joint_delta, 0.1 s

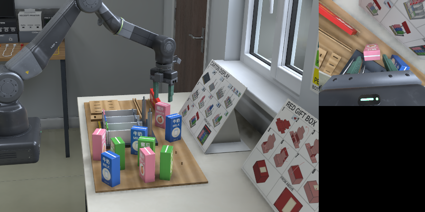R joints -18 55 60 0 65 -24, 681 130 944, 0 0 -100, 66 -75 0, 63. Torso joints 492. Base. Camera 285 -1617 1575, 20 92 -35, 98 -20 2

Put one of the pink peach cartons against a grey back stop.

R500503503500494500500 B500500500
